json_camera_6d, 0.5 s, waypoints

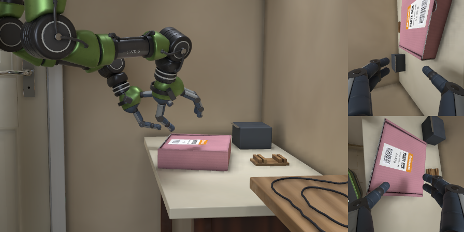R 29 8 1529, 41 72 56, 86 -50 1, 69, tips 0 -44 146, 12 43 147, -12 43 146. L -38 -5 1758, 89 44 -7, -42 89 18, 69, tips 0 44 145, 12 -42 147, -12 -42 147. Base. Camera 366, 1 -99 -14
{"right": {"position": [0.029, 0.008, 1.529], "rotation": [-0.294, -0.482, 0.825, 0.865, -0.502, 0.015], "gripper": 0.069, "thumb": [0.000, -0.044, 0.146], "index": [0.012, 0.043, 0.147], "middle": [-0.012, 0.043, 0.146]}, "left": {"position": [-0.038, -0.005, 1.758], "rotation": [-0.145, 0.133, -0.981, -0.425, 0.887, 0.183], "gripper": 0.069, "thumb": [0.000, 0.044, 0.145], "index": [0.012, -0.042, 0.147], "middle": [-0.012, -0.042, 0.147]}, "base": [0.000, 0.000, 0.000]}

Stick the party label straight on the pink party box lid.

{"right": {"position": [-0.021, 0.004, 1.453], "rotation": [-0.294, -0.480, 0.827, 0.865, -0.502, 0.016], "gripper": 0.070, "thumb": [0.000, -0.044, 0.146], "index": [0.012, 0.043, 0.147], "middle": [-0.012, 0.043, 0.146]}, "left": {"position": [-0.034, -0.042, 1.796], "rotation": [-0.141, 0.134, -0.981, -0.425, 0.887, 0.182], "gripper": 0.070, "thumb": [0.000, 0.044, 0.145], "index": [0.012, -0.043, 0.147], "middle": [-0.012, -0.043, 0.147]}, "base": [0.000, 0.000, 0.000]}
